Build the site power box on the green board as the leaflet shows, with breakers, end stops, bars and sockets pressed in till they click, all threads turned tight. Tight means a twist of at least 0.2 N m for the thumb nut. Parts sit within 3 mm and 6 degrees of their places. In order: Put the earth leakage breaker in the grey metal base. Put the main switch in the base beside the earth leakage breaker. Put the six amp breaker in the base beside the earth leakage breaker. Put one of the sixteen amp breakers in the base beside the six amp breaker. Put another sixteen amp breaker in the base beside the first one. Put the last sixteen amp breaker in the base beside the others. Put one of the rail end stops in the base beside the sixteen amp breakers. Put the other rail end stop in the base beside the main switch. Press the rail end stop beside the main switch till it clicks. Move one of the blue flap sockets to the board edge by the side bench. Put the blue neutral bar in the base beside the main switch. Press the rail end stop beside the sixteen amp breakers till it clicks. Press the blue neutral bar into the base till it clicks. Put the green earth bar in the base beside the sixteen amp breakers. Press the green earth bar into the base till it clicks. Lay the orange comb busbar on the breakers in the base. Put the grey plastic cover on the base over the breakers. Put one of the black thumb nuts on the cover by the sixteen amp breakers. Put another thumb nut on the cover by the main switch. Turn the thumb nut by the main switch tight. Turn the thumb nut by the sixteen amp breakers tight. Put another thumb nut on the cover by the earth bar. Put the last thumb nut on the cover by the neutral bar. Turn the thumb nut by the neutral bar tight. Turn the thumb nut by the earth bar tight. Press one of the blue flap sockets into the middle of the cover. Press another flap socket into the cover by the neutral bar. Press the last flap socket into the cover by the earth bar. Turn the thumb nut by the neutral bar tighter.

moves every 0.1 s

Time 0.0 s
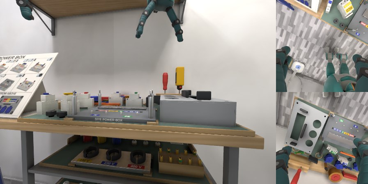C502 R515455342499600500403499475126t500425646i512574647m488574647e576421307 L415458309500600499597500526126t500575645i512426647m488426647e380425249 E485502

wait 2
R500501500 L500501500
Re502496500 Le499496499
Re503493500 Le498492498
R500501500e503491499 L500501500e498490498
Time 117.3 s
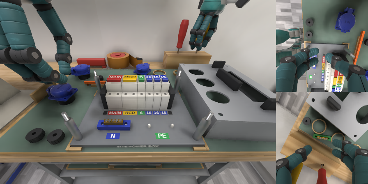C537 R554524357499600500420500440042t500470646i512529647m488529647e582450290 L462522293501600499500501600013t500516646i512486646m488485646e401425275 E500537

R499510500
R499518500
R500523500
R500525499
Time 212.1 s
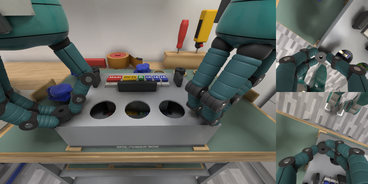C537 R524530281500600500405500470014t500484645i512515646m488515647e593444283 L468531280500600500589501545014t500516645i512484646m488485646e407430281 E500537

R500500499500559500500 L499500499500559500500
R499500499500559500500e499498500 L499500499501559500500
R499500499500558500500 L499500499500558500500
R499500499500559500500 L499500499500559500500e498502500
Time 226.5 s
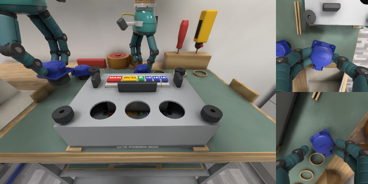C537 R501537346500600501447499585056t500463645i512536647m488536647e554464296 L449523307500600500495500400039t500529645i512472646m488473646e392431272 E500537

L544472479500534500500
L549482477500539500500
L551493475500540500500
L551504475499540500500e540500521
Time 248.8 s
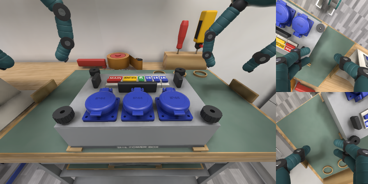C537 R543522306499600502411498546048t500467645i512532647m488532646e609448272 L458514290501600502412502452049t500534645i512468646m488467646e390429270 E500537

L498500501
hold
hold
L501501499501495500500t500496500i500503500m500504500
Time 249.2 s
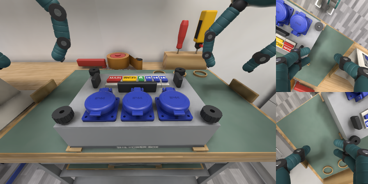C537 R543522306499600502411498546048t500467645i512532647m488532646e609448272 L457514291501600502412502452049t500534645i512468646m488467646e390429270 E500537

L502502498501489500500t500490500i500509500m500505500
L503503497500480500500t500494500i500504500
L505504495499472500500t500496500i500504500m500505500e509495504
L506506494499466500500t500497500i500504500m500505500e511494505
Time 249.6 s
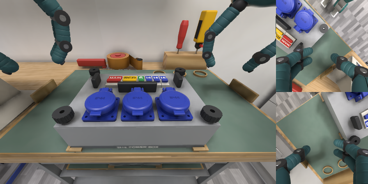C537 R543522306499600502411498546048t500467645i512532647m488532646e609448272 L459515289500600503430502429037t500527645i512473646m488472646e392428271 E500537

L506506493499462500500m500505500e510495505
L506506493500460500500t500496500i500503500m500503500e512497506
L506507493500460500500t500499500e511498506
L507506493499459499500t500494499i500504499m500504499e509496504
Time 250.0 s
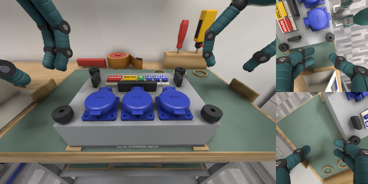C537 R543521306499600502411498546048t500467645i512532647m488532646e609448272 L462518286498600502482501402030t500523645i512477646m488477646e397426273 E500537

L507506493499459499500t500501500i500500501m500501500e510496504
L506507493500459500500e511497505
L506507493500460500500t500503501m500499501e510498505
L506507492500459499500e510498504
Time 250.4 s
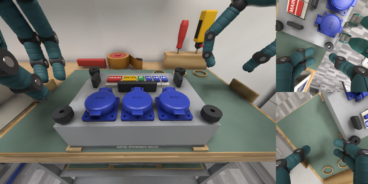C537 R543521306499600502411498546048t500467645i512532647m488532646e609448272 L464521283498600500542501409029t500524645i512477647m488478646e401425275 E500537

L506506493500460499500e510496503
L505505494500463499500e509496502
L505505494500468500500
L504503496500477500500
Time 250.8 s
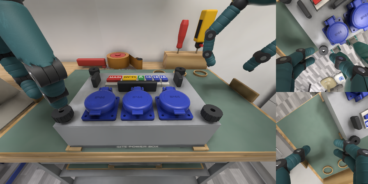C537 R543521306499600502411498546048t500467645i512532647m488532646e609448272 L467523280499600499584501445030t500524646i512477647m488477647e406423277 E500537

L502502498500486500500
L501501499500494499500
hold
L500500500500500500500
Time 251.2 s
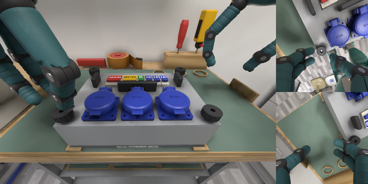C537 R543521306499600502411498546048t500467645i512532647m488532646e609448272 L468524279499600499590500457030t500524646i512477647m488477647e406423277 E500537

hold
L500501500t500499500i500501500
L500505500
L500510500499500500500m500501500
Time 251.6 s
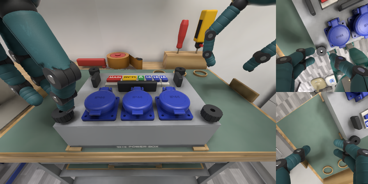C537 R543521306499600502411498546048t500467645i512532647m488532646e609448272 L468525279499600499590501457029t500524646i512477647m488477647e407424278 E500537

L500511500
L500511500t500499500i500502500
L500510500i500501500
L500508500
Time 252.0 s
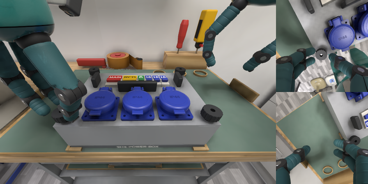C537 R543521306499600502411498546048t500467645i512532647m488532646e609448272 L468530279499600498590500457027t500523646i512478647m488478647e408427280 E500537

L500505500
L500503500t500496500i500505500m500505500
Lt500495500i500506500m500506500
Lt500495500i500506500
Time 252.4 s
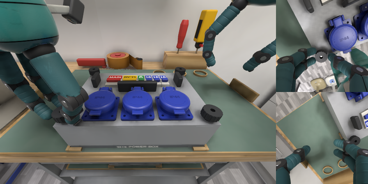C537 R543521306499600502411498546048t500467645i512532647m488532646e609448272 L468531279499600499590500457021t500520646i512482647m488481647e408428281 E500537

L500500500t500495500i500506500m500506500
Lt500499500i500503500m500506500
Lt500499499i500502499m500502499
Lt500489495i500509496m500508496
Lt500480491i500515493m500514493
Lt500481492m500513494
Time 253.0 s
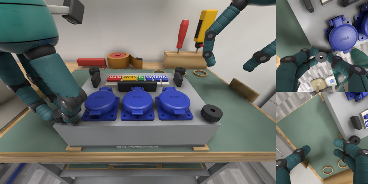C537 R543521306499600502411498546048t500467645i512532647m488532646e609448272 L468531279499600499590500457014t500517645i512485646m488486646e408428281 E500537

L500500500500502500500
L500499500500503499500e501497498
L500499500500504499500t500481491i500515494m500514495e501497498
L500499500500504500500t500479490i500517493m500516494e500498499
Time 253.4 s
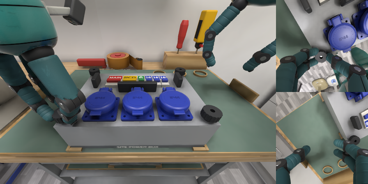C537 R543521306499600502411498546048t500467645i512532647m488532646e609448272 L468532279500600499588500453013t500516645i512485646m488486646e408427280 E500537

L500499500500504500500t500476488i500519492m500517493
L500500500500506500500
L500500500500515500500
L500499500500525500500
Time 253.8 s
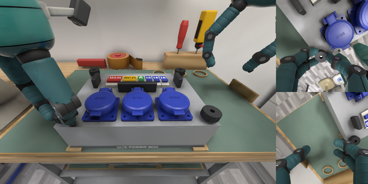C537 R543522306499600502411498546048t500467645i512532647m488532646e609448272 L468532279499600498579500439013t500516645i512485647m488486646e408428281 E500537

L500499500501531500500
L500500501501530499500i500522491
L501499502500519499500i500523490m500513494
L503499502500508500500
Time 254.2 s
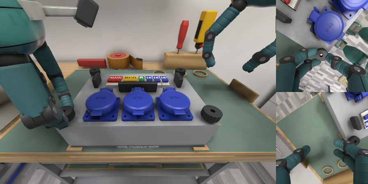C537 R543521306499600502411498546048t500467645i512532647m488532646e609448272 L467532279499600499555499416011t500515645i512483647m488491645e407429281 E500537

Li500525489m500509495
hold
L503499502t500483492i500519492m500507497
L502500501500500500500t500494498i500507498m500502499
L500500500t500501500i500499500m500499500e503495499
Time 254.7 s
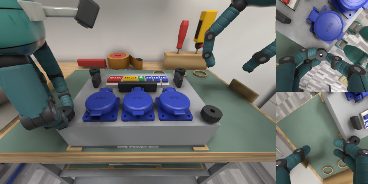C537 R543521306499600502411498546048t500467645i512532647m488532646e609448272 L467532279498600499555500416013t500516645i512482647m488490645e407429281 E500537

L500500500500500501500t500502500i500498500m500498500e503496500
Lt500503500i500497500m500497500
Lt500504500i500496500m500496500
L501499500t500507500i500495499m500489500
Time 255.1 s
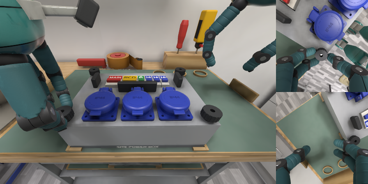C537 R543521306499600502411498546048t500467645i512532647m488532646e609448272 L467531279498600499555500416020t500520645i512478647m488486645e408428281 E500537

L500494500t500505501i500498500m500487501
L499487500m500490501
L497476503t500501500i500501500m500496501
L494468508
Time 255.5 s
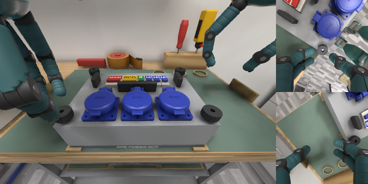C537 R543521306499600502411498546048t500467645i512532647m488532646e609448272 L466523280498600499555500416030t500524646i512477647m488476646e405425278 E500537

L486468518
L480474525m500501500e478493481
L482485523
L488494516
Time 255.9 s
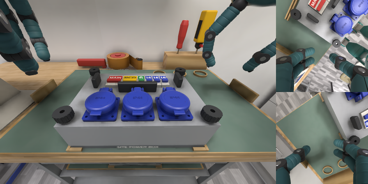C537 R543521306499600502411498546048t500467645i512532647m488532646e609448272 L459514289498600499555500416030t500524645i512477647m488477647e396422270 E500537

L494499508
hold
hold
L500500500
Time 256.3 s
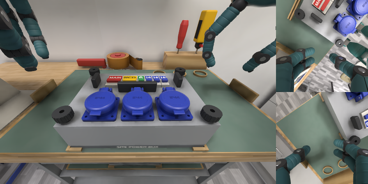C537 R543521306499600502411498546048t500467645i512532647m488532646e609448272 L458514290498600499555500416030t500524645i512477647m488477647e395423270 E500537

hold
hold
hold
hold
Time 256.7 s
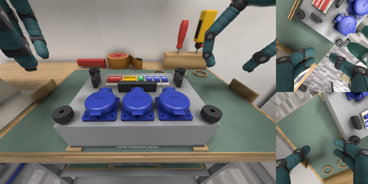C537 R543521306499600502411498546048t500467645i512532647m488532646e609448272 L458514290498600499555500416030t500524645i512477647m488477647e395423270 E500537

hold
hold
hold
hold
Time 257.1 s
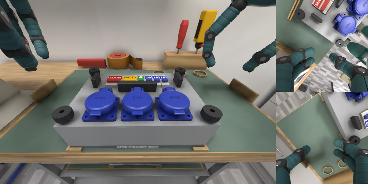C537 R543521306499600502411498546048t500467645i512532647m488532646e609448272 L458514290498600499555500416030t500524645i512477647m488477647e395423270 E500537

done
